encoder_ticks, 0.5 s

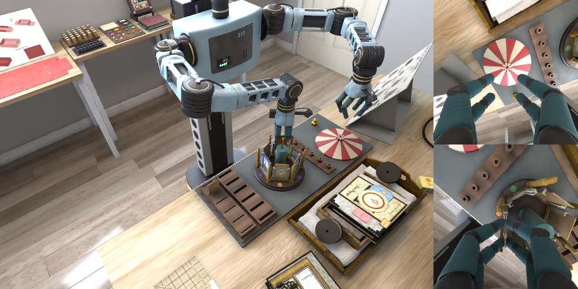R joints 91 15 -100 98 -90 81 -57, 408 14 140, 0 0 -100, 77 -64 0, 0, tips 19 -6 130, 19 6 130, -19 5 131, -19 -7 130. L joints 85 56 -84 98 -93 92 -72, 495 270 187, 0 0 -100, -40 -92 0, 36, tips 19 26 131, 19 -26 131, -19 -26 131, -19 26 131. Torso joints 684. Base. Camera 932 -556 870, -62 34 -71, 54 84 -7
3084,2219,912,3167,1019,2965,1399,0,19,-6,130,19,6,130,-19,5,131,-19,-7,130,3013,2689,1093,3161,992,3094,1229,36,19,26,131,19,-26,131,-19,-26,131,-19,26,131,684,0,0,2048

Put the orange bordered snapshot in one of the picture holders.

3062,2215,893,3160,995,2942,1401,0,19,4,125,19,-11,121,-19,-13,120,-19,10,121,3013,2689,1093,3162,992,3094,1229,36,19,26,131,19,-26,131,-19,-27,131,-19,26,131,685,0,0,2048
